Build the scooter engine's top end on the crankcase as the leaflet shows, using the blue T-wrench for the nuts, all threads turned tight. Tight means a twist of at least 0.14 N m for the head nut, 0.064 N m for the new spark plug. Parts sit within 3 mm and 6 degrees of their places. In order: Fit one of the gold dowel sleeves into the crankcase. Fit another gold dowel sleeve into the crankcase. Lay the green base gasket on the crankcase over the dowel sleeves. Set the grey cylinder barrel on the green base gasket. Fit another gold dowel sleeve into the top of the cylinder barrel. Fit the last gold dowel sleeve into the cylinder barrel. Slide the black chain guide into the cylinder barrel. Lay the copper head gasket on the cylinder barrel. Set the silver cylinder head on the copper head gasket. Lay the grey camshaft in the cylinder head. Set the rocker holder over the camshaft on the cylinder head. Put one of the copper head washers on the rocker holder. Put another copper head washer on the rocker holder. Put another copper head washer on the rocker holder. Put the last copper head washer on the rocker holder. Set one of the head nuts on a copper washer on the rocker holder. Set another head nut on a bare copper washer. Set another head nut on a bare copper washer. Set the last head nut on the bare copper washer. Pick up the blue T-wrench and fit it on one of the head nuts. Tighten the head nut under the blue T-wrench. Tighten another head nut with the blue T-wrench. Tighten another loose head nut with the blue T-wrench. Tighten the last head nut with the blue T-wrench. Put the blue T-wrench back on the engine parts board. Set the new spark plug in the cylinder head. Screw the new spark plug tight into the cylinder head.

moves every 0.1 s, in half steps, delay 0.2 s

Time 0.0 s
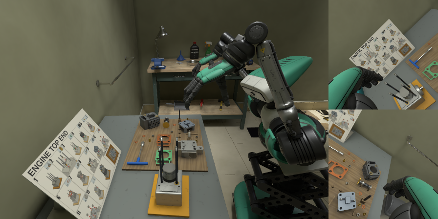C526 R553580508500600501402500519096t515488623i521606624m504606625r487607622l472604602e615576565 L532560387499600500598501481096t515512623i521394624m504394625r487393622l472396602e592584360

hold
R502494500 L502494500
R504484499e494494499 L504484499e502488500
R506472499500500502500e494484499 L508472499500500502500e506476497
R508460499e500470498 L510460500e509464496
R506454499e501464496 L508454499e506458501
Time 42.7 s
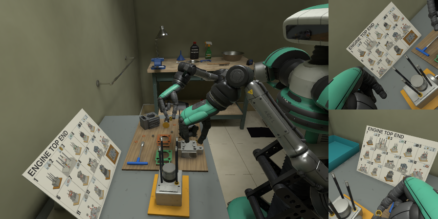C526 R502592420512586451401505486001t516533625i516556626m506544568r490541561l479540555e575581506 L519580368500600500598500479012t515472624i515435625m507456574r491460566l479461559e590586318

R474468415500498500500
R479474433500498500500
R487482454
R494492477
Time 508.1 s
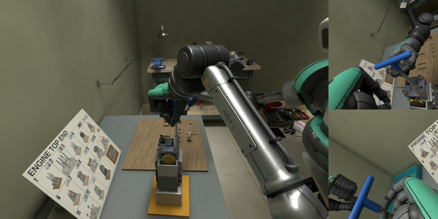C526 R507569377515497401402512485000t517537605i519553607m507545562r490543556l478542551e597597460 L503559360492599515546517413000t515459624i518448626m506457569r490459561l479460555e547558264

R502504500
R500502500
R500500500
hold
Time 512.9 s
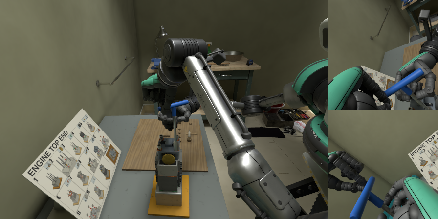C526 R507573376508499400400500492004t517533606i518561608m506544574r490540566l479539559e601601459 L498558374492599515545517412000t514460624i517449626m506456568r490459560l479460554e540557277

hold
R500500500
Lt501496498i500501499
L500500500l500500501
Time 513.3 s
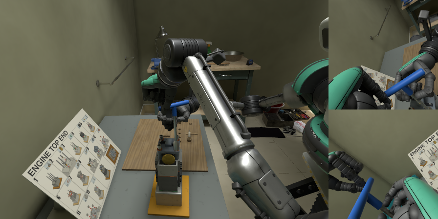C526 R507573376508499400400500492004t517533606i518561608m506544574r490540566l479539559e601601459 L498558374492599515545517412000t514460624i518450625m506456568r490459561l479460554e540557277

Lt501497499m500500501
Lt501496499
L495498517
L487498549e485488541
L495500570i500499500m500500499e483484552
L516500574
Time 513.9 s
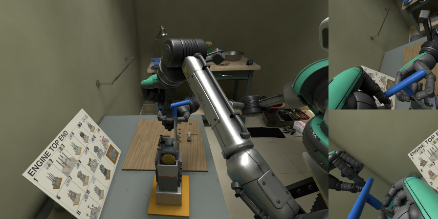C526 R507573376508499400400500492004t517533606i518561608m506544574r490540566l479539559e601601459 L497558376492599515545517412000t514462624i518451625m506456569r490459561l478460555e538556282

L542500561
L565498541
L576498512t500496498i500498500
L577498485t501493498i500501499l500500499
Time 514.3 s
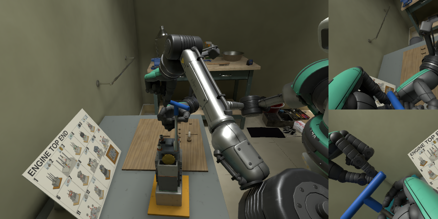C526 R507574376508499400400500492005t517532607i518561608m506544574r490540566l479539559e601602459 L502558390493599515545517412000t514462624i518451625m506456568r490459561l478460555e536554289

L566500461t504493498i500503498m500500499r500500499
L548502440t506496500i500504498m500500498r500499498l500499498
Rt500504496 L518502425m500500498r500499497e527506428
Rt500502498 L487500423
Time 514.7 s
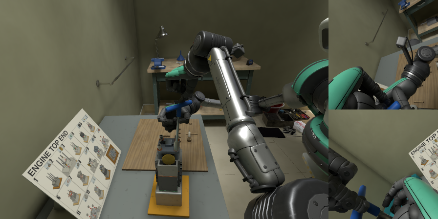C526 R507574375508499400400501492006t517531608i518561608m506544574r490540566l479539559e601601459 L516557386492598516545518412000t509456622i518451625m506456567r490459560l478460555e539555280

Rt500500501 L457498435t506496500i500501500r500501500l501500500
Rt500499501 L434502453m500500501r500501502l501501501
L426502484t505499500i499499500m500500503r500501503l501501502
L425500514t505499500i500501500m500500504r500501503l500501503
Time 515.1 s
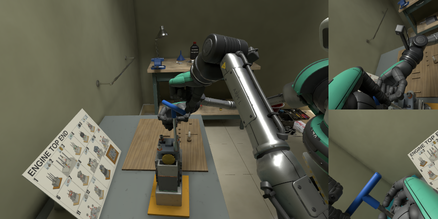C526 R507573376508499400400500492003t517534606i518561608m506544574r490540566l479539559e601601459 L512558371492598515545517412000t510457623i518451625m506456566r490458559l479459553e543557271

L438498540t505498499i501504498r500500502l500500502
L457498561t505496499i500501499l500500501
L483500572t505493499i500505498m500500499r500499499l500500499
L512500575m500500497r500500497l500499498e485486552
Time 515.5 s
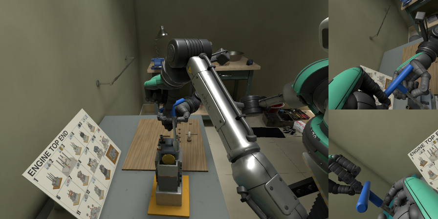C526 R507573376508499400400500492004t517533606i518561608m506544574r490540566l479539559e601601459 L497558375493599515545516412000t510458623i518452625m506456570r490459562l478460556e538556281

L541498564r500500497l501499498e492486534
L564498545m500500497r500499497l501499498e497490517
L575498518t506494499i500507498l500500498
L577500489t506498500i501503499r499500500l500500499
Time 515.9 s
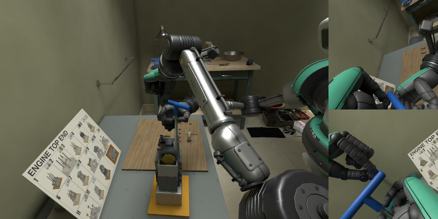C526 R507573376508499400400500492005t517532607i518561608m506544574r490540566l479539559e601601459 L501558390493599515545516412000t509456623i517450625m506456567r490459559l479459554e536553289

Rt500502499 L566500461t506499500m500500501l500500501
L548500440t506503501i500499500m500500503r500501503l501501503
Rt500504496 L521502429t506504502m500501505r500501504l501501504
Rt500502498 L490500425m500501505r500501505l500501504
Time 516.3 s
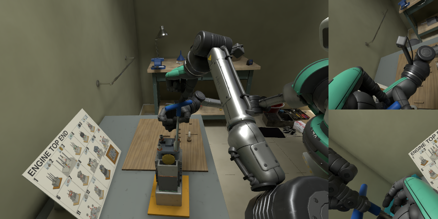C526 R507573375508499400400500492006t517531609i518561608m506544574r490540566l479539559e601601459 L515557388491598516545518412000t509454622i518450625m506456566r490458559l478459553e538554284

L461500434t505499501i499499501m500500504
Rt500499501 L440500450m500500503r500500503l500501502
L427500479t505495499i500503499e498500502
L424500508i501505499m500500499r500500499l501500499e487494527
